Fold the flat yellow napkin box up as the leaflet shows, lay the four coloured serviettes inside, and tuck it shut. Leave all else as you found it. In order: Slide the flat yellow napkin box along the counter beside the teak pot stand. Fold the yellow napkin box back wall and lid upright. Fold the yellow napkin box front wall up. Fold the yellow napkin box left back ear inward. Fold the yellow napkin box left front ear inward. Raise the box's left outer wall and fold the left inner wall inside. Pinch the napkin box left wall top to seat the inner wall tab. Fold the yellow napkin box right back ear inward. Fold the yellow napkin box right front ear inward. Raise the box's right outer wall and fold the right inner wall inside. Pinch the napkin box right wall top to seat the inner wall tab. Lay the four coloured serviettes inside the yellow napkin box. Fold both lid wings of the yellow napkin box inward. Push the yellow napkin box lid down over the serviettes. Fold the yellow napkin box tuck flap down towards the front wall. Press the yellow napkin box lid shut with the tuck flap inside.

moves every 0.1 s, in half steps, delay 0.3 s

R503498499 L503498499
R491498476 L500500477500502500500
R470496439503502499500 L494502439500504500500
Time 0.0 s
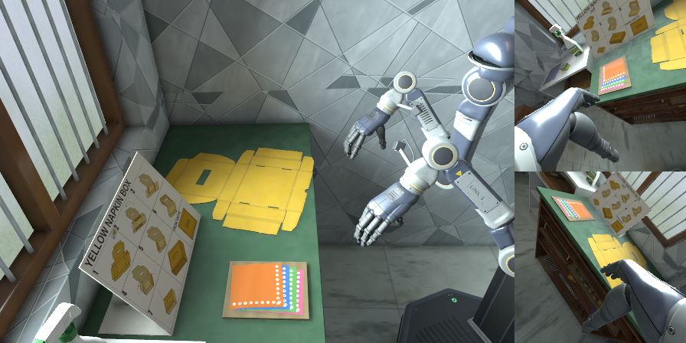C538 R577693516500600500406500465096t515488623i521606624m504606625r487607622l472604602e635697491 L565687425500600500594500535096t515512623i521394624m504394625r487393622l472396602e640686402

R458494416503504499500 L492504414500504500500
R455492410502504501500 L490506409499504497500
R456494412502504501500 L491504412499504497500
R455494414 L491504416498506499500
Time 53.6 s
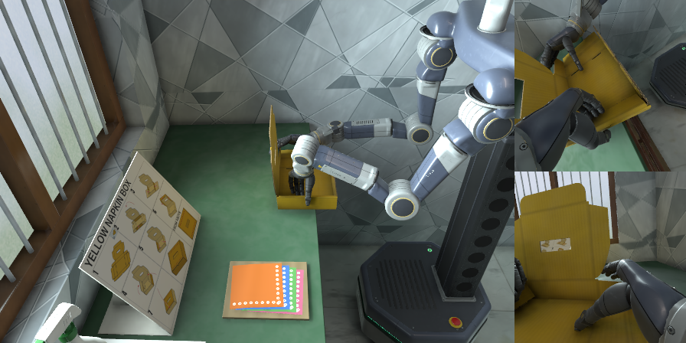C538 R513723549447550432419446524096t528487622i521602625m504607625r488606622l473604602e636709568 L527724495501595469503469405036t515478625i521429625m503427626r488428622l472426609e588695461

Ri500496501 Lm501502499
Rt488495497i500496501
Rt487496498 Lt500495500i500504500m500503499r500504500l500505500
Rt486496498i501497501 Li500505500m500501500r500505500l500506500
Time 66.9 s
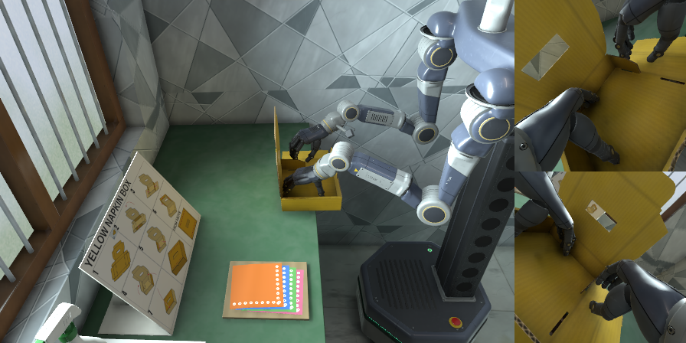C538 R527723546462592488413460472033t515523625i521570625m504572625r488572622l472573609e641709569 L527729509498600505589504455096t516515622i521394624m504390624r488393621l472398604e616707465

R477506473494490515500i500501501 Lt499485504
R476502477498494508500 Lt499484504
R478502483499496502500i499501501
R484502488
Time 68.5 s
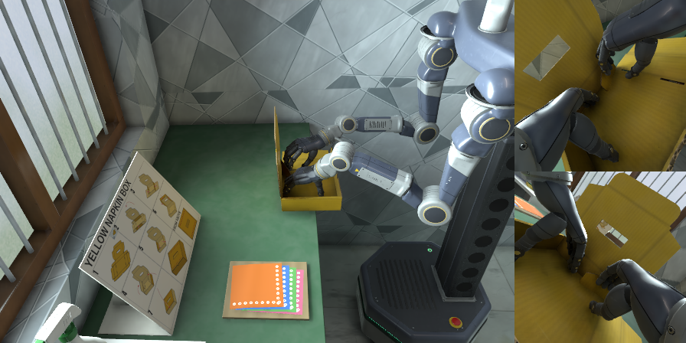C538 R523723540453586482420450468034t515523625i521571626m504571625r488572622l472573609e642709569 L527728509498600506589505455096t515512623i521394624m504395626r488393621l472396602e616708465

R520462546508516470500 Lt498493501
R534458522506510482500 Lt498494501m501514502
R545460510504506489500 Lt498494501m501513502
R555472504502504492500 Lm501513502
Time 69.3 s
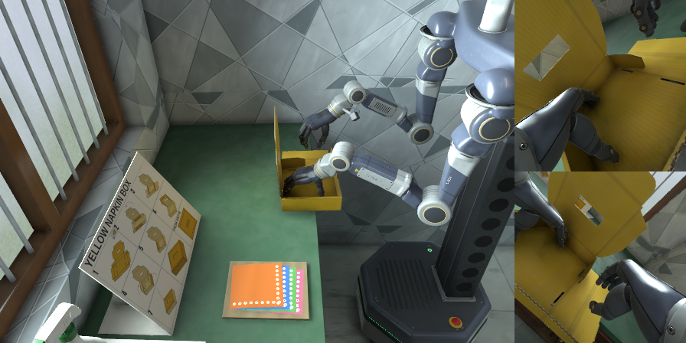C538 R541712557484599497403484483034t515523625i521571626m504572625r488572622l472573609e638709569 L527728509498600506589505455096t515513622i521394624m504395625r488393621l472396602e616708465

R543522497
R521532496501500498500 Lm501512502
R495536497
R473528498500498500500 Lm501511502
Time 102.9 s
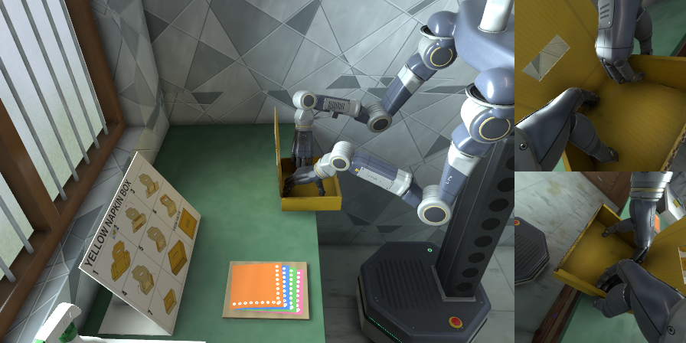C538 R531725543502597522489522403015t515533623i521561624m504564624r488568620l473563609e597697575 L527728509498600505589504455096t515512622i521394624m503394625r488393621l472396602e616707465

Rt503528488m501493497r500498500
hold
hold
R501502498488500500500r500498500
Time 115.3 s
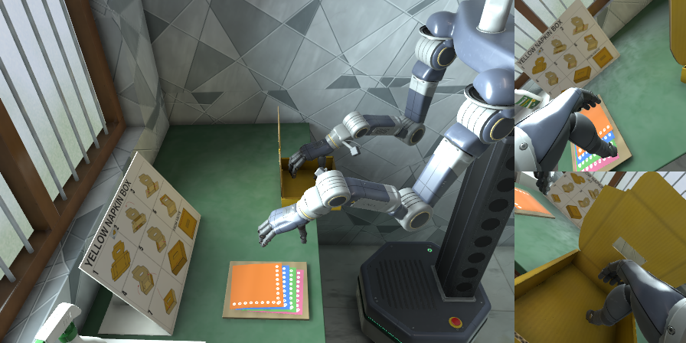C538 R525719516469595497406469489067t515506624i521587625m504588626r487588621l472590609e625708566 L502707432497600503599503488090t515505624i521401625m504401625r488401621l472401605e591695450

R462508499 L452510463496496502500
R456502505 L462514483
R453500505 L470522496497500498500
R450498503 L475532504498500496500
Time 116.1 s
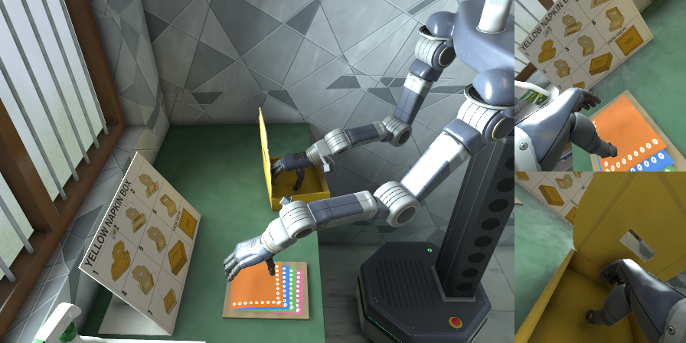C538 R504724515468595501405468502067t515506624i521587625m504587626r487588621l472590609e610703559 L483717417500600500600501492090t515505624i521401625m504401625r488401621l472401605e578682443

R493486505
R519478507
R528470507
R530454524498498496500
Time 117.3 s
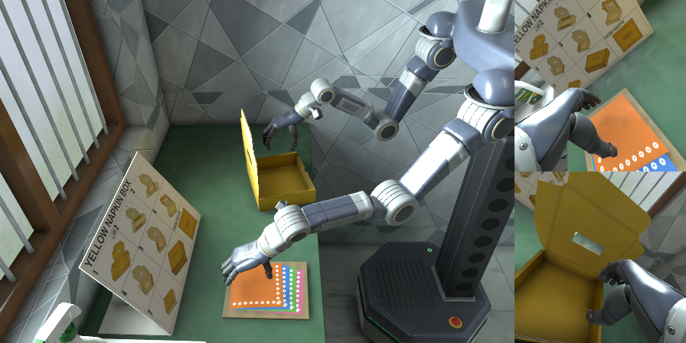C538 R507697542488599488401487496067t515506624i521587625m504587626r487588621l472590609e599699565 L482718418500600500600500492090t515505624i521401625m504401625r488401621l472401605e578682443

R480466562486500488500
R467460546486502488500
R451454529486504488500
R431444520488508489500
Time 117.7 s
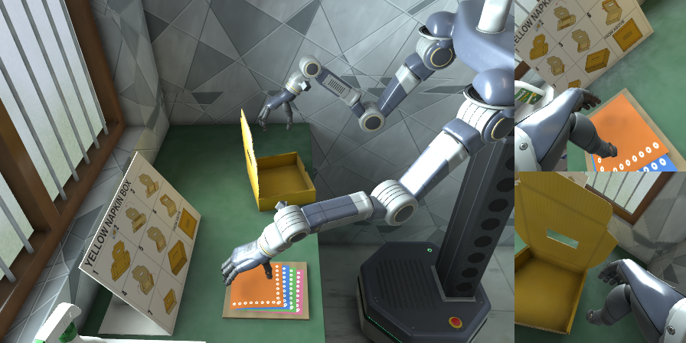C538 R504690559499598478400498495067t515506624i521587625m504587626r487588621l472590609e589692570 L482718418500600500600500492090t515505624i521401625m504401625r488401621l472401605e578682443

R410436515488512489500
R425448510491510492500
R466474503495506497500
hold
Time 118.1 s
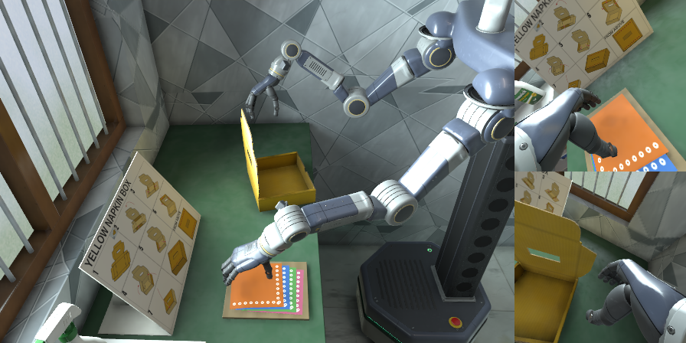C538 R489678563508594468400508500067t515506624i521587625m504587626r487588621l472590609e573673573 L482718418500600500600500492090t515505624i521401625m504401625r488401621l472401605e578682443

hold
hold
hold
hold
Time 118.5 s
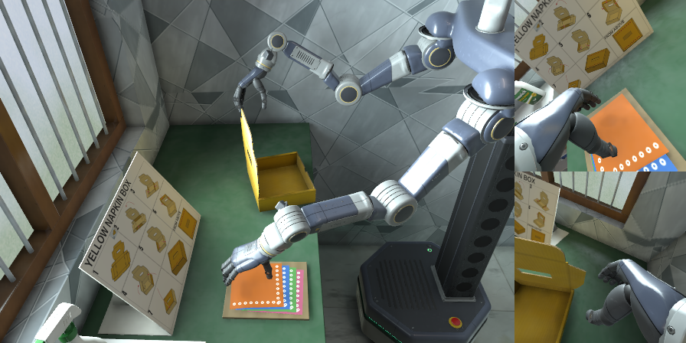C538 R484675564508593465401510502067t515506624i521587625m504587626r487588621l472590609e570668574 L482718418500600500600500492090t515505624i521401625m504401625r488401621l472401605e578682443

R502498501
hold
R503498502
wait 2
L492514493500498500500
L485528487501496498500
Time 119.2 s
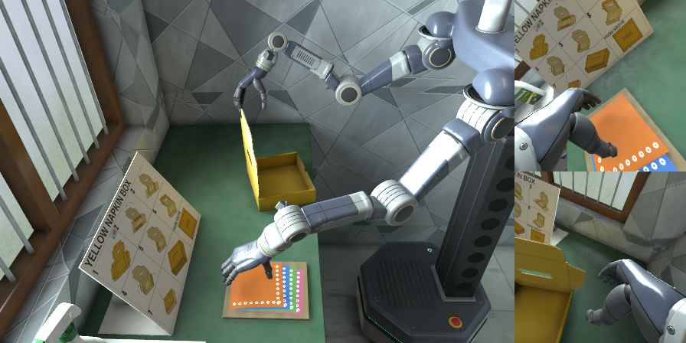C538 R484675564508594465400509502067t515506624i521587625m504587626r487588621l472590609e570668574 L482718418500600500600500492090t515505624i521401625m504401625r488401621l472401605e578682443

L490528490500496496500
L498520496499498495500
L500512500500500493500
L503508502500500493500
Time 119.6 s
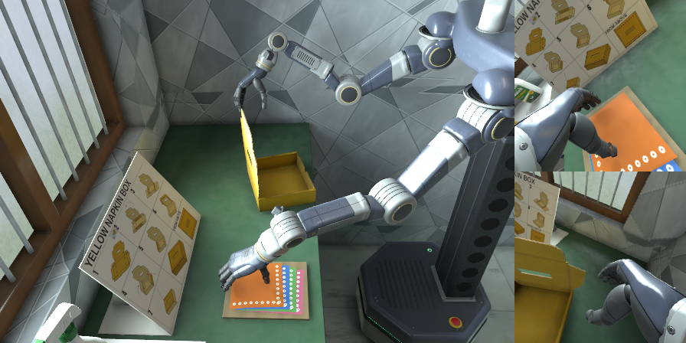C538 R484675564508594466400509502067t515506624i521587625m504587626r487588621l472590609e570668574 L480723416502600500600498494090t515505624i521401625m504401625r488401621l472401605e576679442

L509504501499500495500
L520502502
L532500500499500497500
L538502499m500502500
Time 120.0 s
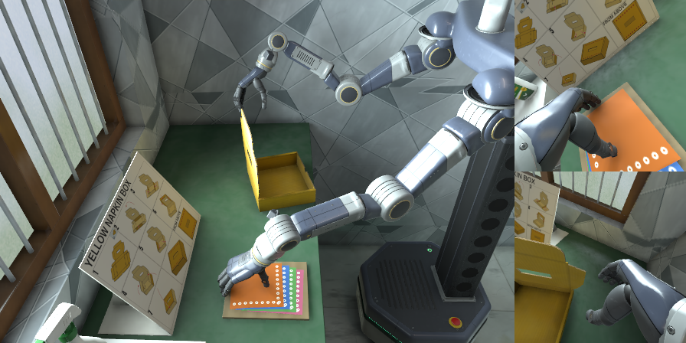C538 R484675564508594465400509502067t515506624i521587625m504587626r487588621l472590609e570668574 L480726415507600500600493494090t515505624i521401625m504400625r488401621l472401605e574676441

L542502499
L547502499m500503500
L549500498
L551500499
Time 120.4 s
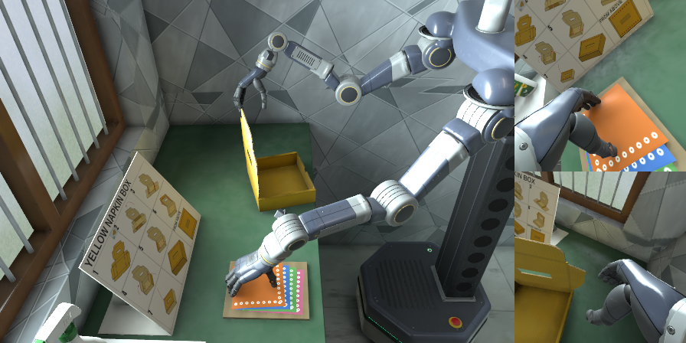C538 R484675564508593465400510502067t515506624i521587625m504587626r487588621l472590609e570668574 L487726415507600499600493494091t515505624i521401625m504399625r488401621l472401605e580683442

L554502499i500501500m500503500
L559502497i500502501m500502501
L561502498
L559502497
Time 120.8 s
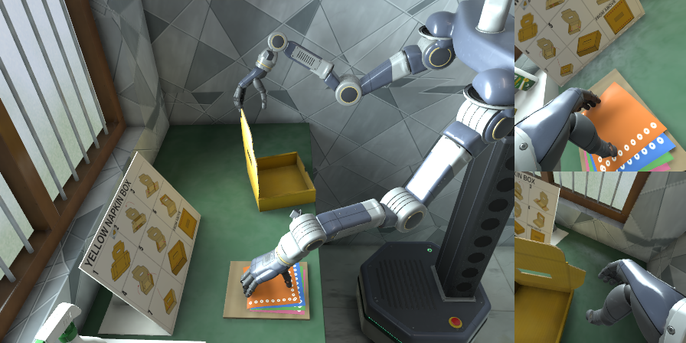C538 R484675564508593465400510502067t515506624i521587625m504587626r487588621l472590609e570668574 L498726414507600499600493494090t515505624i521400625m504401625r488401621l472401605e587691444

L552504498502500501500
L540504498i500503500m500503500
L528504500501500503500
L521506500501500505500m499503500
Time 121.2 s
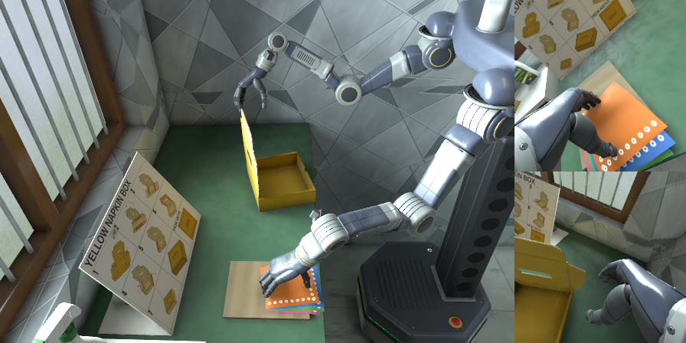C538 R484675564508593465400510502067t515506624i521587625m504587626r487588621l472590609e570668574 L510726414506600499600494495090t515505624i521400626m504400625r488401621l472401605e596697446

L514508499501500510500
L510510499500500512500
L507506500500500507500
Li501501500
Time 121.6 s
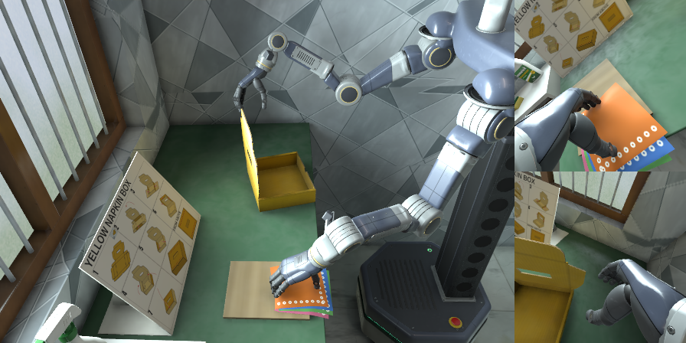C538 R484675564508593465400510502067t515506624i521587625m504587626r487588621l472590609e570668574 L514727414500600500600500494089t515505624i521402625m504401625r488401621l472401605e601700448

Lm500503500
Lm500503501
Lt500495500i500506500m500506500r500505500l500501500
L504502500t500494500i500507500r500506500l500501501
L506504501t500494500i500506500r500506500
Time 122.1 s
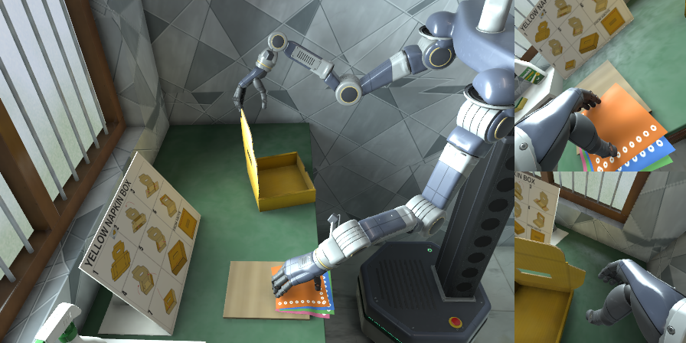C538 R484675564508593465400509502067t515506624i521587625m504587626r487588621l472590609e570668574 L514727414496600500600504494089t515505624i521402625m504401625r488401621l472401605e603702449

L507502500t500494500i500507500m500506500r500506500l500505502
L507502500t500494500i500507500r500506500l500501501
L507502500t500494500i500507500m500506500r500506500l500501501
L508504502500500500500t500494500i500507500m500506500r500506500l500507502
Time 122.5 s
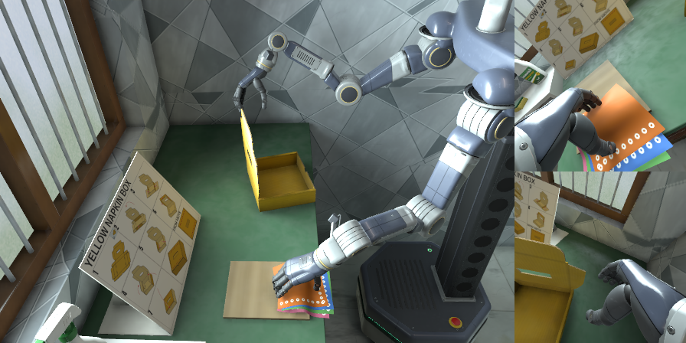C538 R484675564508593465400509502067t515506624i521587625m504587626r487588621l472590609e570668574 L515727413496600500600504494078t515499624i521408625m504405625r488408621l472403606e603702449

L508504502t500495500i500507500r500506500l500504502
L506502501t500495500i500507500m500505500r500505500l500505502
L507502500t500495500i500507500m500505500r500505500l500503500
L507504500t500495500i500507500m500505500r500505500
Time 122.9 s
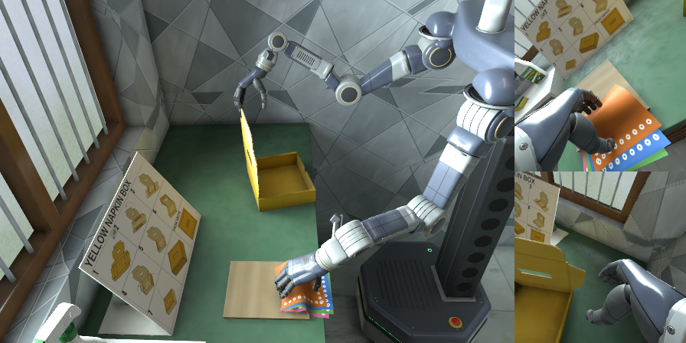C538 R484675564508593465400509502067t515506624i521587625m504587626r487588621l472590609e570668574 L516727413495600500600505494066t515492624i521413625m504411625r488416621l473411609e604702450

L506504501502500501500t500496500m500505500r500505500l500503500
L509504501t500496500m500505500r500505500l499504500
Lt500496500i500506500m500505500r500504500
L506502501t500496500m500505500r500505500l500504500
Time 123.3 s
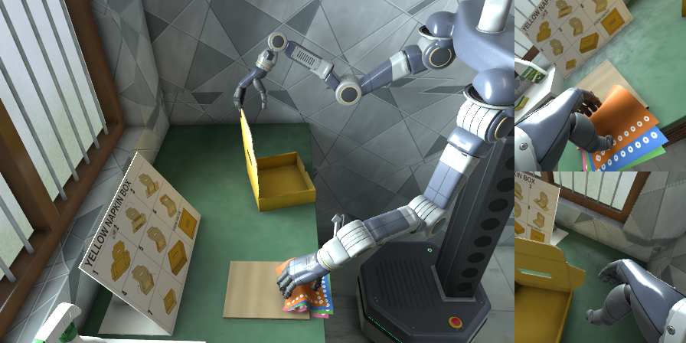C538 R484675564508593465400509502067t515506624i521587625m504587626r487588621l472590609e570668574 L516727413495600500600505495057t515488624i521416625m504416625r488422621l473414609e605703450

L506504501t500496500r500504500l500504500
L507504500t500496500i500505500m500505500r500504500
L509504501t500496500r500504500l500504500
L509504501500500500500t500496500m500505500r500504500l500504500
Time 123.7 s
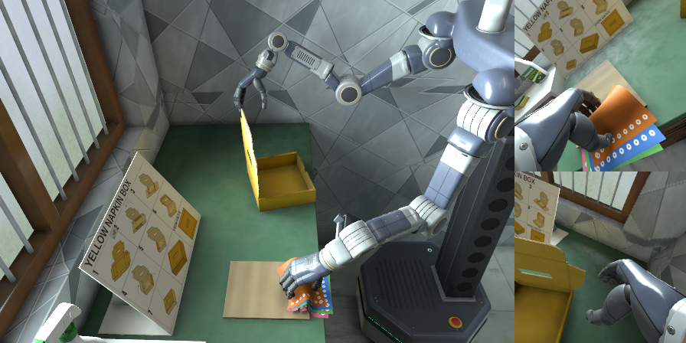C538 R484675564508593465400509502067t515506624i521587625m504587626r487588621l472590609e570668574 L517727413495600500600505495049t515484624i521419625m504421625r488427621l473420610e605703450

Lt500496500i500504500m500505500r500504500
Lt500496500i500505500r500504500l500504500
Lt500496500m500505500r500505500l500504500
Lt500496500i500504500m500505500r500505500l500504500
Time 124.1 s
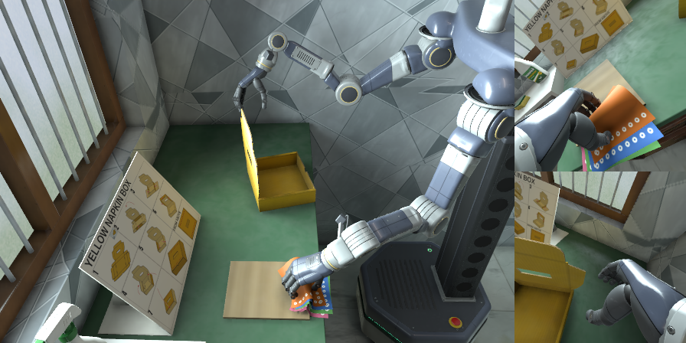C538 R484675564508593465400509502067t515506624i521587625m504587626r487588621l472590609e570668574 L518727413494600500600506494042t515480624i521421625m504424625r488432621l473424609e606703450

Lt500496500i500504500m500505500r500505500l500504500
Lt500496500i500504500m500505500r500505500l500505500
L504504500t500495500i500504500m500506500r500505500l500505500
L507506500t500495500i500504500r500505500l500505500
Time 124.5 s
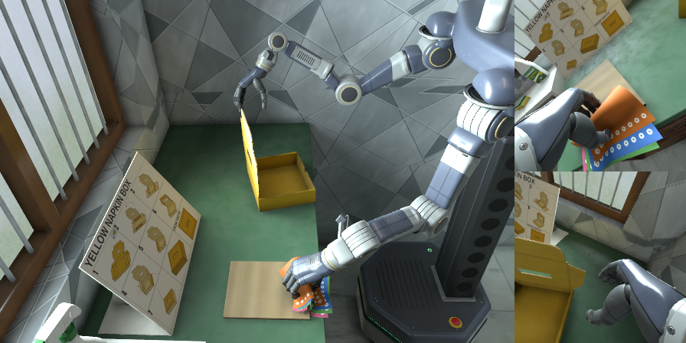C538 R484675564508593465400509502067t515506624i521587625m504587626r487588621l472590609e570668574 L518727413494600500600506494036t515476624i521425625m504426626r488437622l473429610e606703450

L507506500500500500500t500494500i500504500m500507499r500505500l500506500
L507506500t500494499i500504500r500505500l500506500
L507506500t500494499i500504500m501507499r500506500l500506500
L507506500502500501500t500494500i500505500m501506500r500506499l500506500
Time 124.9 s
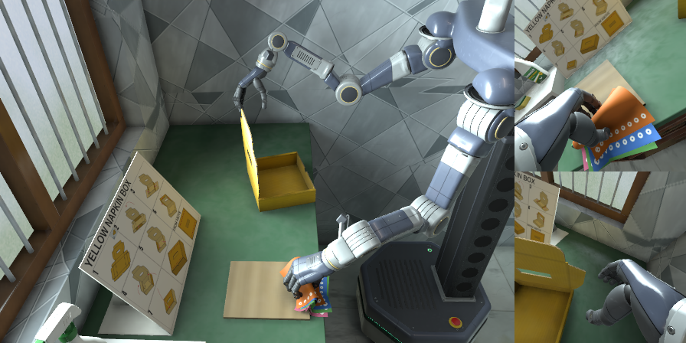C538 R484675564508593465400509502067t515506624i521587625m504587626r487588621l472590609e570668574 L519727413493600500600507494029t515473625i521430625m503428626r488443622l473436610e607703451

L507506500m500505500r500507499l500506500
L509506501t500493500i500506500m500505500r500502499l500506500
L507506500500500500500t500492499i500506500m500506500l500506500
L507506500t500492499i500507500m500506500l500505499
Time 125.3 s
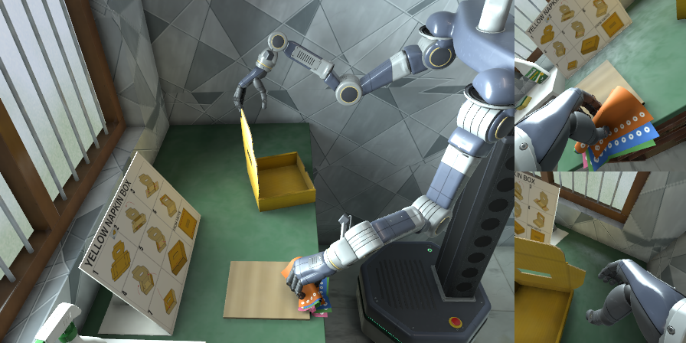C538 R484675564508593465400509502067t515506624i521587625m504587626r487588621l472590609e570668574 L519727413492600500599508494020t515469625i521432626m504437626r487447622l473444610e608704451

L507506500502498501500t500496499i500502499m500506499
L507508500i500501499m500507499
Lm500508499
hold
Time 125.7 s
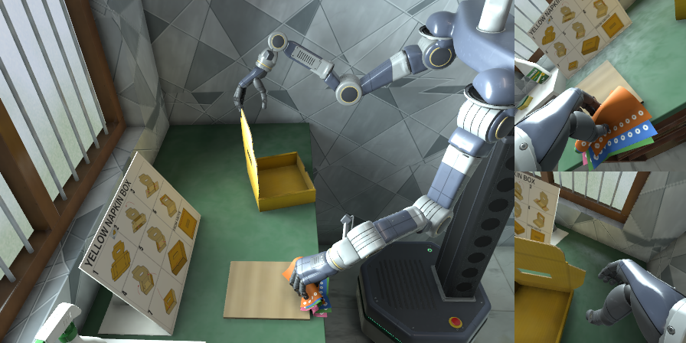C538 R484675564508593465400509502067t515506624i521587625m504587626r487588621l472590609e570668574 L520727413491600500599509495014t515466625i521435626m504440626r487447622l473450609e609704452

Lm500509498
Lm500510498
hold
Lm501511498
Lt502486496i500506499m501508496l500494500
Lt503474490i500513496m502511494r500502499l500495500
Lt505464483i499518494m502514492r501504498
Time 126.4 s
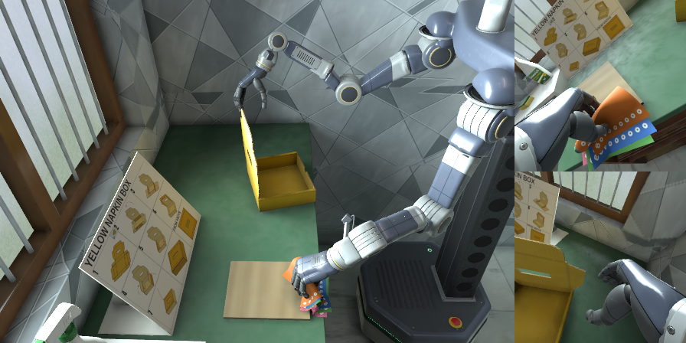C538 R484675564508593465400509502067t515506624i521587625m504587626r487588621l472590609e570668574 L520726414490599500599510495012t514466625i521435626m503443628r488448622l473451609e609704452

R498498499500498500500t500509500i500492500m500492500r500492500l500493500 L503504499
R490498497500496500500t500513500i500488500m500488500r500488500l500489500 L497492501
R483500497501494498500t500512500i500488500m500488499r500488500l500489500 L488478500m500515493
R483500497501492498500t500510500i500488500m500488499r500488500l500490500 L478464501
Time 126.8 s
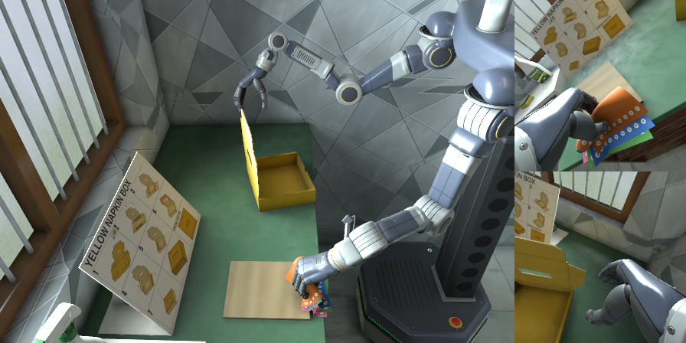C538 R484675564508593465400509502063t515508624i521585625m504586626r487586621l473587610e570667574 L521726413491600500599510495005t515461624i521440625m505443627r488449621l473446609e609704452

R485498498500492500500t500508500i500495500m500495500r500495500l500496500 L476456502
R485498498500492500500t500502500i500495500m500495500r500495500l500496500 L473454503
R485498498500492500500t500503500l500497500 L469450505
R486498496500494500500m500499500 L467446513l500501500
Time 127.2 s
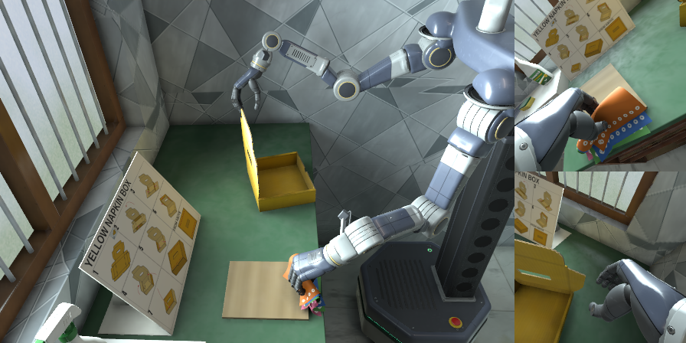C538 R480675563511594466401511496034t515522624i521571625m504571625r487571621l473574610e568662574 L517720413491600501599509495004t515460624i520440625m504443627r488449621l473446609e604702449

R484498495500494500500t501512497i500494498m500497499 L466442519
R483498497502492501500t500502500i500499500m500499500 L463436527
R488498500t500498500i500501500 L469444526
R497500501500498500500i500503501m500501501 L486470513
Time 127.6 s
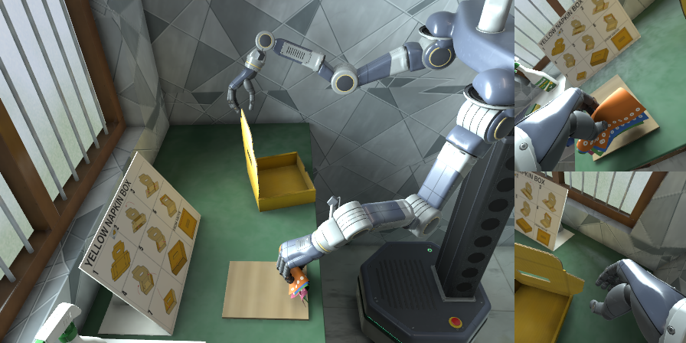C538 R476675562514593467401511491026t515527624i521567625m504568625r487569621l472571610e565656575 L509709416491600501599509495004t515460624i520440625m504443627r488449621l473446609e596698447

L500492504
hold
hold
hold
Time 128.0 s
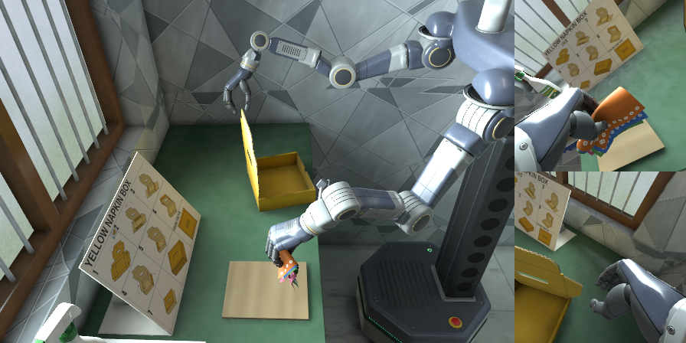C538 R474675562515594468401511488028t515525624i521568625m504568626r487569621l472571610e564652575 L505701419491600501599509495004t515460624i520440625m504443627r488449621l473447609e591694446

hold
R504498500
R506496501
hold
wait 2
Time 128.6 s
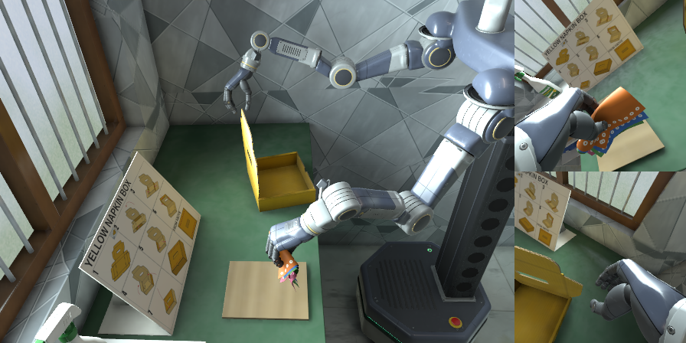C538 R474675562515594468401511488029t515525624i521568625m504568626r487569621l472571610e564652575 L505701419491600501599509495004t515460624i520440625m504443627r488449621l473447609e591695446

L522494542499500497500
L540492583
L544490599499498497500
L542490600499498495500
L534494601500498493500
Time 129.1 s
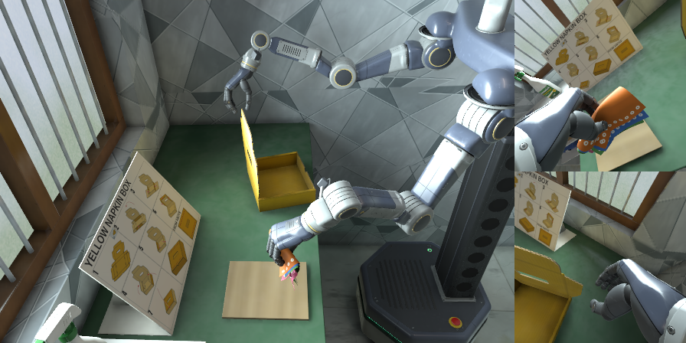C538 R474675562515594468401511488029t515525624i521568625m504568626r487569621l472571610e564652575 L508701425492600501600508495004t515460624i520440625m504443627r488449621l473447609e595698449

L527496598
L519498599500496496500
L515498599
L508498599502496497500
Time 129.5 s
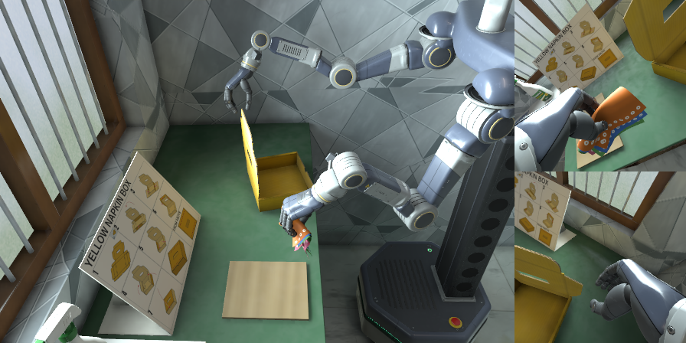C538 R475675562515594468401511488029t515525624i521568625m504568626r487569621l472571610e564652575 L516699447495600500600505496004t515460624i520440625m504443627r488449621l473447609e600702457

L499498598502496497500
L491498603499494497500
L487500608499492497500
L483504610501492498500
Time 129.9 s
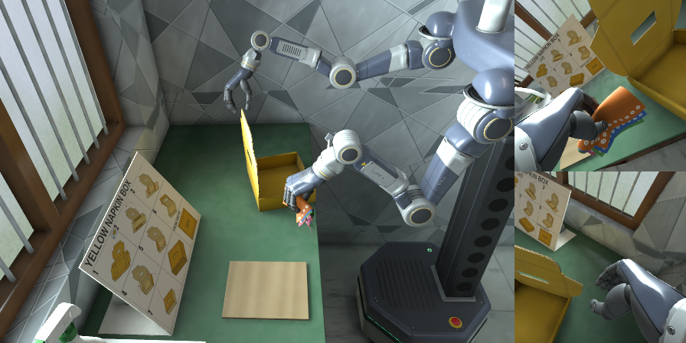C538 R474674562515594468401511488029t515525624i521568625m504568626r487569621l472571610e564652575 L518699469498600500600502499004t515460624i520440625m504443627r488449621l473447609e600702462

L483506610501490498500
L483506601500490500500
L486506589500492500500
L489508572502492501500
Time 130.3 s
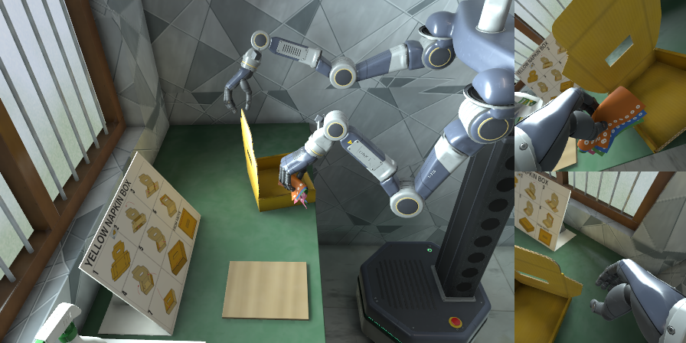C538 R474675562515594468401511488029t515525624i521568625m504568626r487569621l472571610e564652575 L515700493500600500600500505004t515460624i520440625m504443627r488449621l473447609e594698470

L489510559502494501500
L490514550502494501500
L492518542
L494520534500496500500
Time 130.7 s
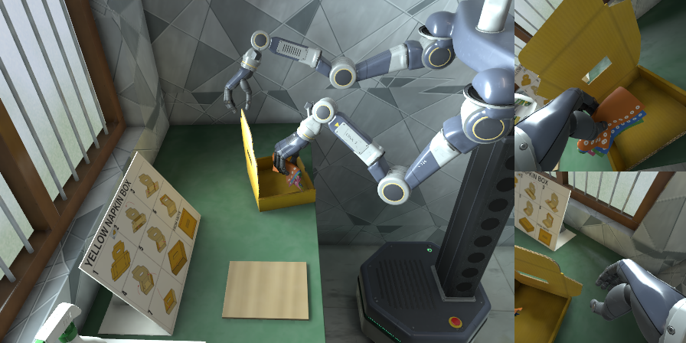C538 R474675562515594468401511488029t515525624i521568625m504568626r487569621l472571610e564652575 L511702512500600500599500512004t515460624i520440625m504443627r488449621l473447609e590694478

L498520524
L499512513
hold
hold
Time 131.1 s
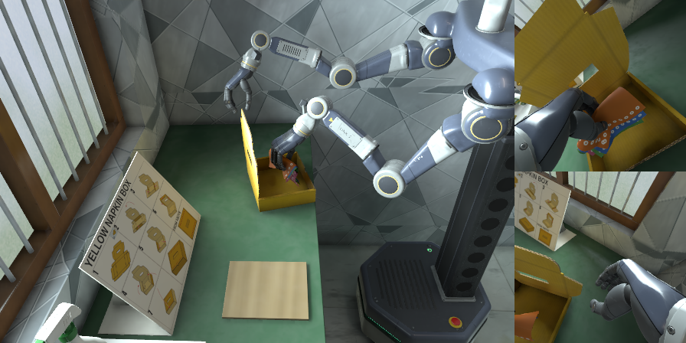C538 R474675562515594468401511488029t515525624i521568625m504568626r487569621l472571610e564652575 L509707522501600500599499515004t515460624i520440625m504443627r488449621l473447609e589693481

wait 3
L504498498
hold
hold
L502498497
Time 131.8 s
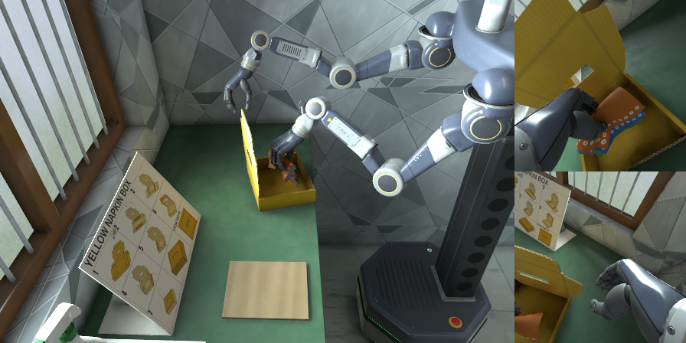C538 R474675562515594468401511488029t515525624i521568625m504568626r487569621l472571610e564652575 L509707522500600500599500515004t515460624i520440625m504443627r488449621l473447609e589693481

hold
hold
L501514503500504500500
L499532506500508500500
L495542504500510500500
